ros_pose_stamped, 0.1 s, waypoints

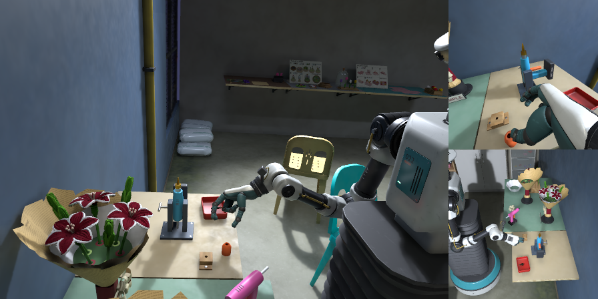R 477 -231 98, 40 56 -73, 82 -57 1, 57, tips 15 10 125, 24 84 126, 6 82 125, -10 40 66, -21 39 60. Base. Camera 602 582 697, -12 -91 -39, -99 10 7
pose: {position: {x: 0.4768, y: -0.2308, z: 0.0984}, orientation: {x: -0.823, y: -0.432, z: -0.329, w: 0.168}}
gripper: {position: 0.0573}
thumb: {thumb_x: 0.0154, thumb_y: 0.0104, thumb_z: 0.1245}
index: {index_x: 0.0236, index_y: 0.0838, index_z: 0.1255}
middle: {middle_x: 0.0063, middle_y: 0.0815, middle_z: 0.1255}
ring: {ring_x: -0.0099, ring_y: 0.0401, ring_z: 0.0662}
little: {little_x: -0.0215, little_y: 0.0393, little_z: 0.0600}
base: {forward: 0.0000, left: 0.0000, turn_left: 0.000}

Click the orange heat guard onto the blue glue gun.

pose: {position: {x: 0.4567, y: -0.2162, z: 0.0704}, orientation: {x: -0.807, y: -0.467, z: -0.314, w: 0.178}}
gripper: {position: 0.0488}
thumb: {thumb_x: 0.0154, thumb_y: 0.0152, thumb_z: 0.1246}
index: {index_x: 0.0236, index_y: 0.0788, index_z: 0.1255}
middle: {middle_x: 0.0063, middle_y: 0.0791, middle_z: 0.1254}
ring: {ring_x: -0.0100, ring_y: 0.0400, ring_z: 0.0667}
little: {little_x: -0.0213, little_y: 0.0394, little_z: 0.0601}
base: {forward: 0.0002, left: 0.0000, turn_left: 0.000}
